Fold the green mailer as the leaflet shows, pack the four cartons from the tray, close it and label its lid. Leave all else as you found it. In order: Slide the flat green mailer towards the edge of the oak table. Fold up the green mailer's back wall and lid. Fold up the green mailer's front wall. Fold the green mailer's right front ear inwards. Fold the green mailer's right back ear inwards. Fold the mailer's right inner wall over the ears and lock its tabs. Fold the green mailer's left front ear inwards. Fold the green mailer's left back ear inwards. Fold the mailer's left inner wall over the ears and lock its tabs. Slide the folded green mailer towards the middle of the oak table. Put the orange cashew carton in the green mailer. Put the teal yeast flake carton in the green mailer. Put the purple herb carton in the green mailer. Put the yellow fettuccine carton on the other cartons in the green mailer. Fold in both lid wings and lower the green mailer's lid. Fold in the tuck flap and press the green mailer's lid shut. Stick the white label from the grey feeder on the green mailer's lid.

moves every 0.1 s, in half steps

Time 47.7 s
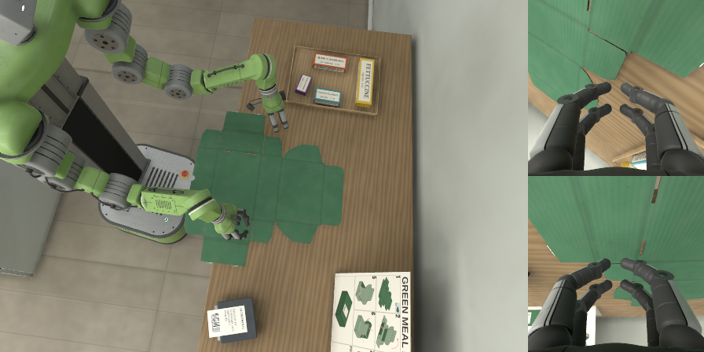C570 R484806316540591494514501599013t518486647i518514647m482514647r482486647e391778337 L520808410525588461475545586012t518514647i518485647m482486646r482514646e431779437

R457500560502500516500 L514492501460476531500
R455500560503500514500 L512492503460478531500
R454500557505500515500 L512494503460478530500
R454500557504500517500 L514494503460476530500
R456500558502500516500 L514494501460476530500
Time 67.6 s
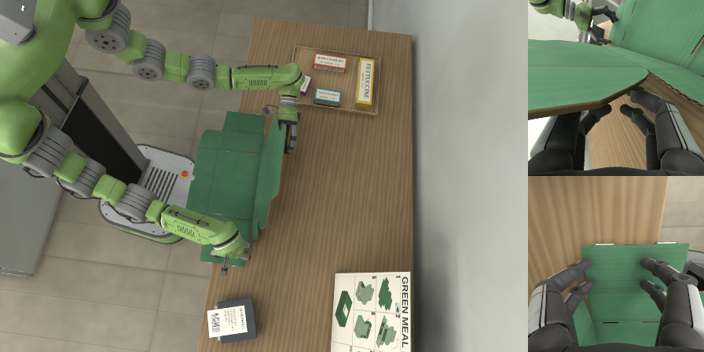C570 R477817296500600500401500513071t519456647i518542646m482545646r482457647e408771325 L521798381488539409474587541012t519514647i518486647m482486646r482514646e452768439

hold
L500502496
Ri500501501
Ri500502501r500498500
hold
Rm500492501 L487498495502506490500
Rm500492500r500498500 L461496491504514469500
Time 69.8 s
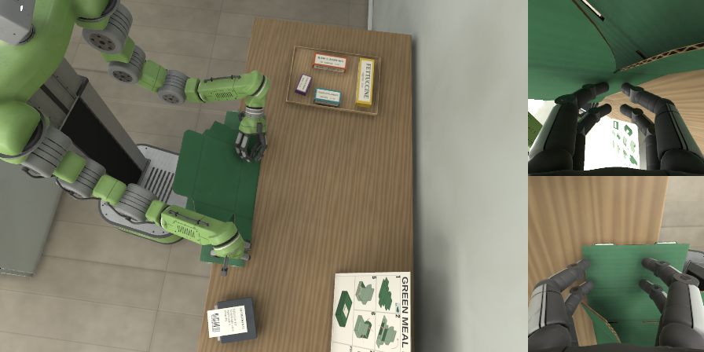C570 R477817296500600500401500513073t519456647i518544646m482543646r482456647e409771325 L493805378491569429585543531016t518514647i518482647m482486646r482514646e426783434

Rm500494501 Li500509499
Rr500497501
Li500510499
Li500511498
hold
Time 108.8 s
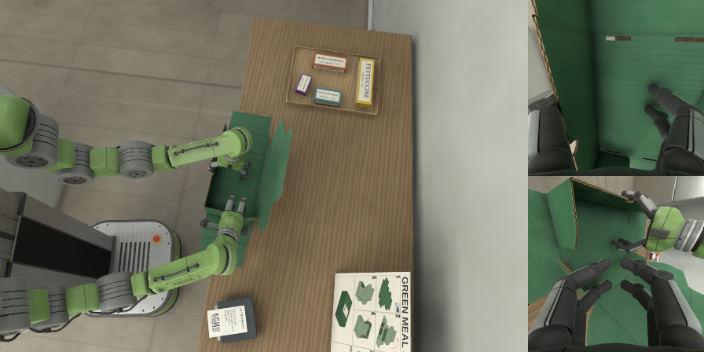C570 R484791331515562577512421561013t519486647i518514647m482514646r482486646e402770262 L473814369483599503597517482092t518554646i518446647m482446647r482554647e408762357

R495522502
R491518501
R487518501
R486516503
R490510503
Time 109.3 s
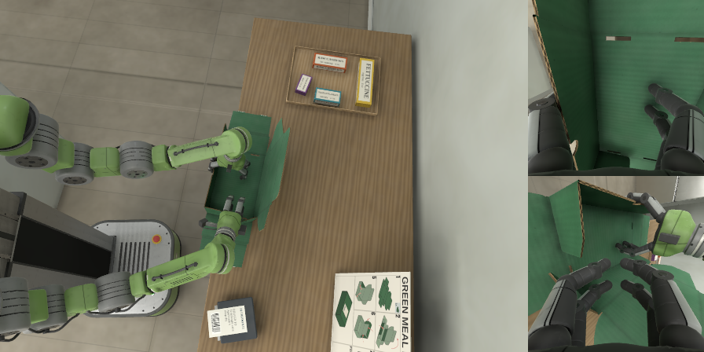C570 R481796331515562577512421560013t519486647i518514647m482514646r482486646e399773262 L473814369483599503597517482092t518554646i518446647m482446646r482554647e408762357

hold
Rr500500501 Lr500498501
hold
hold
R499476476t500495500i500506500m500506500r500494500
R496456449t500491500i500509500m500509501r500491500
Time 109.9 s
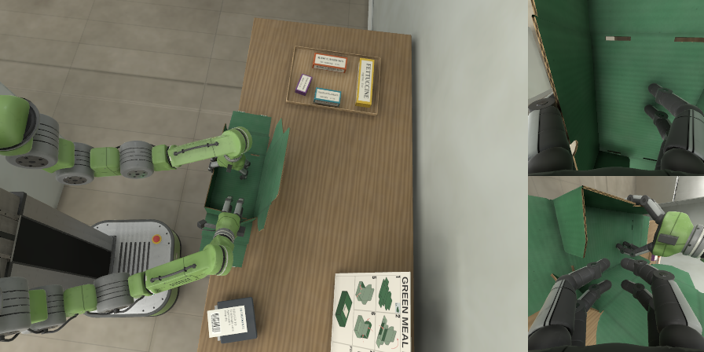C570 R481793328516561577512421560018t519483647i518516647m482517646r482483647e399773262 L473814369483599503597517482092t518554646i518446647m482446646r482554647e408762357

R486462421
R470490408498500499500m500504500
R448508413485506488500t500499500
R430514432469512475500
R417516459456516465500e381540492 Le507500498
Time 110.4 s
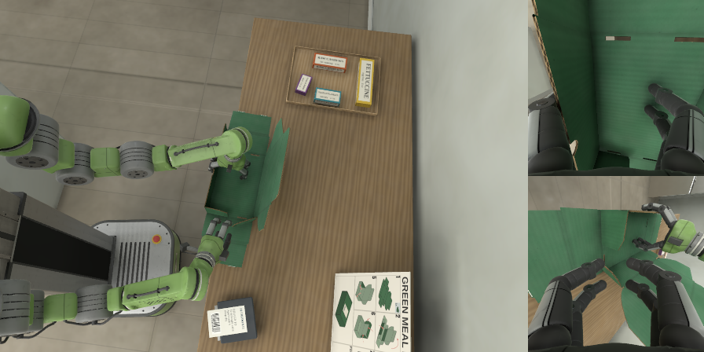C570 R470793308528569567507429570030t519477647i518523647m482522647r482477647e385776255 L473814369483598503597517482092t518554646i518446647m482446646r482554646e408762357

R412520478449520460500
R413538487445520459500
R417554487447520460500
R425574488453518462500
R432586486458516466500
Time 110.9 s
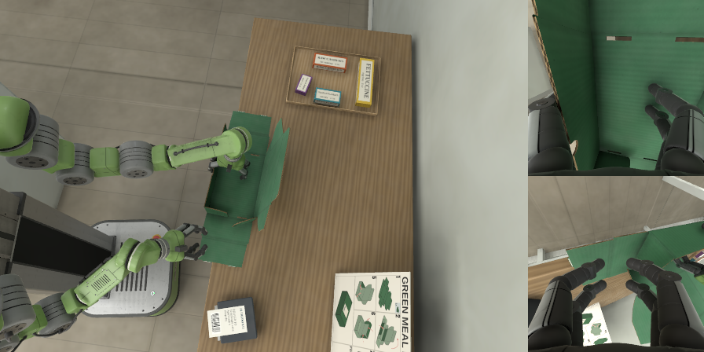C570 R450806304561574527502464593030t519477647i518523647m482523647r482477647e354784247 L473814369483598503597517482092t518554646i518446647m482446646r482555646e408761357

R436592488459516467500
R442594488461516467500
R466594489468512472500
R496592488474508479500
R538574485485506488500 Lm500501501
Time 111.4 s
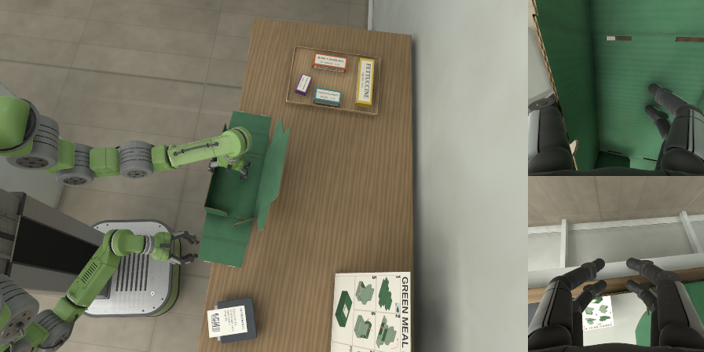C570 R443829300579562500507491599030t519477647i518523647m482523647r482477647e350788236 L473814369483599503597517482092t518554646i518446647m482446646r482554646e408762357

R567550483
R555524487 Lr500497502
hold
R503500499 Lm500501500
hold
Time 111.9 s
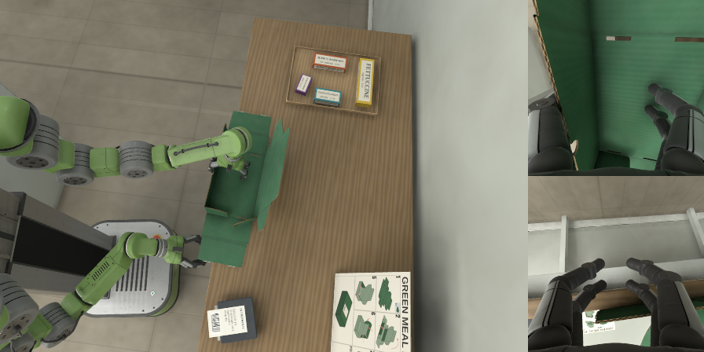C570 R451834298579561499508491599030t519477647i518523647m482523647r482477647e351790240 L473814369483599503597517482092t518554646i518446647m482446647r482554647e408762357

R496496505t500503500i500497500m500497500r500504499
R476484529508496507500t500505500i500494500m500495500r500506499
R452468556518492516500t500505500r500506500
R440458571523492518500t500505500i500494500m500495500r500505500
R446454571524490520500t500502500i500498500m500498500r500502500
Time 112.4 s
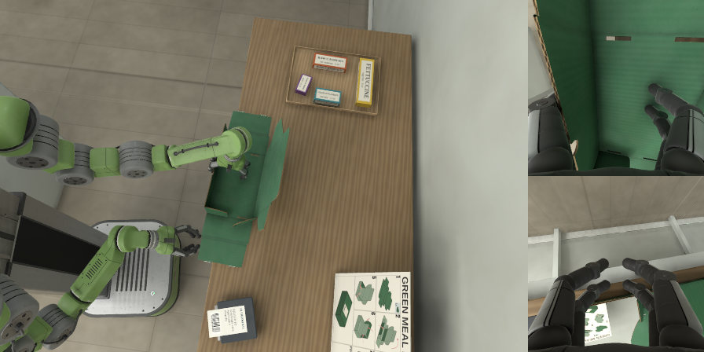C570 R441828309573567510505480598017t519483647i518516647m482517647r482483647e352789239 L473814369483599503597517482092t518554646i518446647m482446647r482554647e408762357

R489446554530488527500t500508497i500488496m500489496r500511496
R538436534537484532500t500502500i500498500m500498500r500502500 Lm500500499r500497501
R574430520541484533500t500505498i500492497m500493497r500508497
R585430512541484533500t500510496i500485493m500486494r500515494
R590432507540484531500t500499501i500503501m500502501r500497501
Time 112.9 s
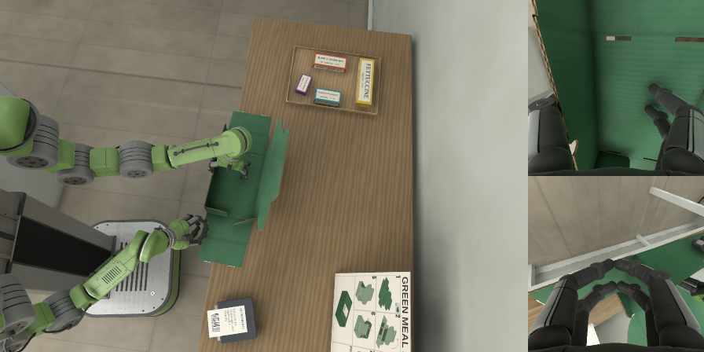C570 R454812317550576542503451587000t519492644i518504643m482507643r482494643e358786249 L473814369483599503597517482092t518554646i518446647m482446646r482554647e408762357

R588432507540484531500
R587434509540484531500
R587434509540484531500 Lm500500501
R585436512538484530500
R582440522536486529500
